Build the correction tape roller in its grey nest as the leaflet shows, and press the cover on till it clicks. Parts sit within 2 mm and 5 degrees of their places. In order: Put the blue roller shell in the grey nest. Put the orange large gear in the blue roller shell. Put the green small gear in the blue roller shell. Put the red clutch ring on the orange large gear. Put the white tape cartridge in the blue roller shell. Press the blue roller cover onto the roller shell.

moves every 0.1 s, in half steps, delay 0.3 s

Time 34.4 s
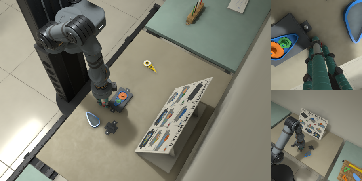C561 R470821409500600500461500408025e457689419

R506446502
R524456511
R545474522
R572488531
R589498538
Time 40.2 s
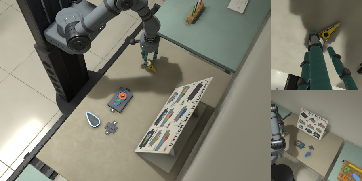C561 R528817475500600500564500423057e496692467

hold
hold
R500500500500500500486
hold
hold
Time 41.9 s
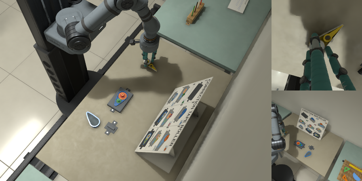C561 R527814475501600500563499422043e495691467

R432498393502570501500
R430500388500574500500
R430500388499574502500
R429500390499574502500
R431502393497572501500
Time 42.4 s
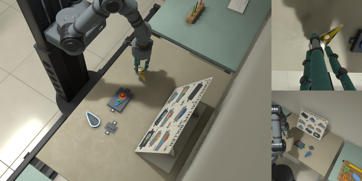C561 R515808455500600501522501402043e483684453

R438504408497562501500e454504446
R453506427497548501500e460508459
R474512456498528499500e485508472
R488516477498514499500e501512484
R496512492
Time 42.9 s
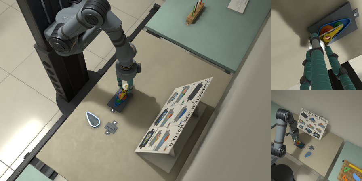C561 R497808426500600501457501410043e469683435

R499504497500502500500
hold
R502500501500500500500
R502500501
hold
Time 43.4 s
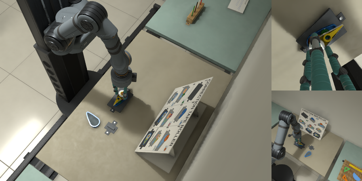C561 R493811420500600500444500417043e467685431

hold
R500504500
R499508502
R501510503500498500500
R500510500
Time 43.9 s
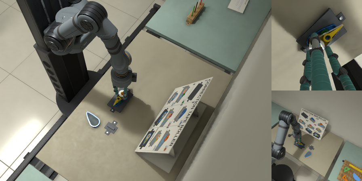C561 R493811420500600500444500417043e467685431

R500510500
R500512500
R500512500
R500508500
R500504500
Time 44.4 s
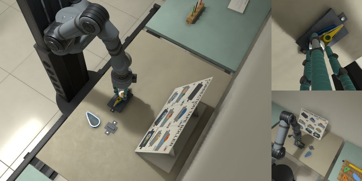C561 R493814420500600500445500416043e469686430

hold
hold
R500502500500500500510
R500500500
hold
hold
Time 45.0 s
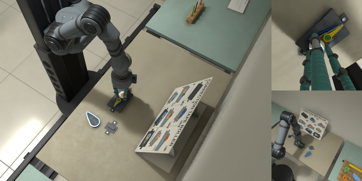C561 R493815420500600500445500416043e470687430

hold
hold
hold
R500488500
R499474497500500500518
R490464491
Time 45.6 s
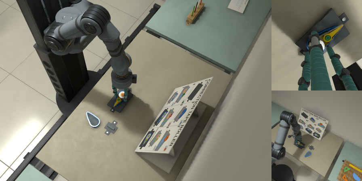C561 R493815420500600500445500416053e470687430

R477464478500496500500
R457476455500492500500
R440492437502490501500
R426500423502486501500
R417502416500484500500
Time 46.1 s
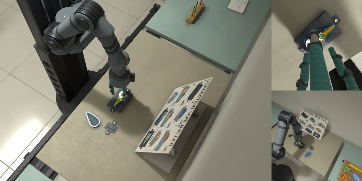C561 R490808417500600500447500415068e464683431

R414500413498484499500
R416502413497486501500
R429512426499488502500
R443522441499490502500
R464524462497492501500
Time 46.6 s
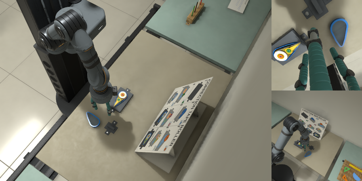C561 R469807395501600501458501409071e449683419

R483520480
R494512492
hold
hold
hold
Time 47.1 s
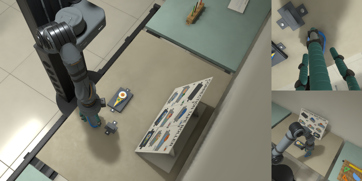C561 R458812383500600500465501406071e441687409

R502506501
R503514499
R501526498
R500532500500502500494
R500528500
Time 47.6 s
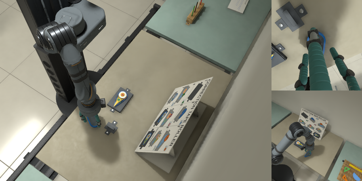C561 R458813383500600500465500406071e441688409

R500518500e499514497
R500508500
hold
hold
R500500500500500500481
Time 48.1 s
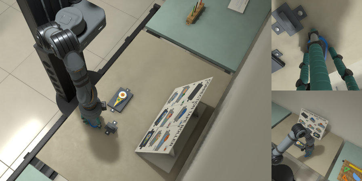C561 R458820383500600500464500407065e443693406

hold
hold
hold
hold
hold
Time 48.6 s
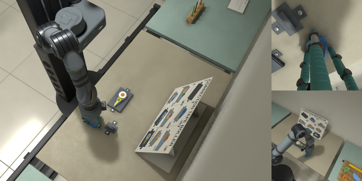C561 R458820383500600500464500407058e443693406

hold
hold
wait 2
R500488500
R502474501500498500500
R503456503500494500500
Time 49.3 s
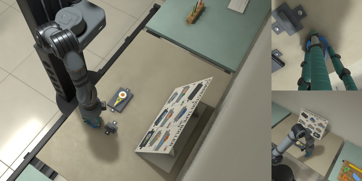C561 R458820383500600500464500407055e443693406

R506446508500488500500
R519454520502470501500
R533472535502450501500
R548488548500430500500
R556496557500416500500
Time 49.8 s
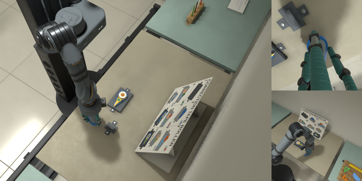C561 R459811384500600499468499405055e441687411

R560500563502410501500
R562500563502408501500
R562500565500406500500
R562500565501406498500
R560500563501408498500
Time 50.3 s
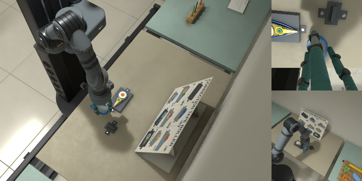C561 R472807397500600500533500406055e449683419

R559500560500412500500
R549504551500424500500e530506530
R536508538502444501500
R520512523503466499500
R512516510501484498500
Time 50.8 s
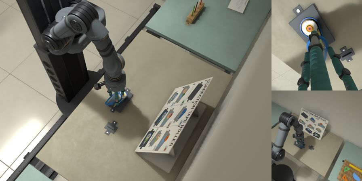C561 R488807414500600499594499465055e461682429

hold
hold
hold
hold
R500502500
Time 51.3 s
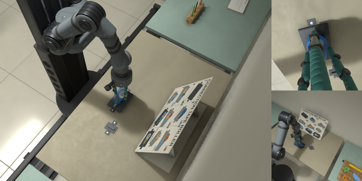C561 R493810420500600500600500494055e466685432

R500504500
R500508500500498500500
R500510500
R500512500
R500512500
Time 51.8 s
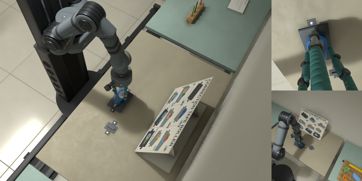C561 R493811420501600500600499494055e466685432

R500510500
R500510500
R499510502
R500506500
R500500500
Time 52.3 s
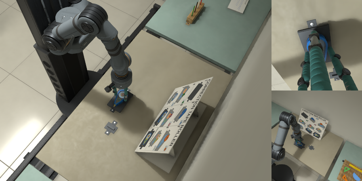C561 R493814420501600500600499495055e468687431

hold
hold
hold
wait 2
R500502500
R500506500
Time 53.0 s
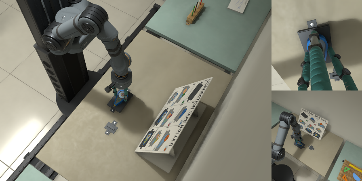C561 R493814420500600500600500495055e468687431

R500510500
R500516500
R500520500
R500524500
R500526500
R501502498
R500500500
